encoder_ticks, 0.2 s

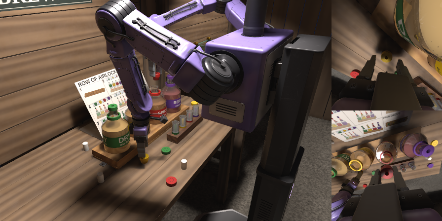R joints 126 22 56 96 -32 -85 86, 493 -72 292, -1 0 -100, -6 -100 0, 36. L joints 126 14 17 124 -75 -25 118, 368 187 66, 0 0 -100, 52 -85 0, 60. Torso joints 746. Base. Camera -190 795 671, 52 -72 -46, -81 -58 -1
3482,2303,2690,3141,1687,1078,3025,36,3479,2205,2237,3462,1192,1762,3385,60,746,0,0,2048

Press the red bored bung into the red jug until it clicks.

3458,2296,2684,3125,1660,1099,3015,26,3481,2205,2236,3465,1191,1763,3387,60,745,0,0,2048
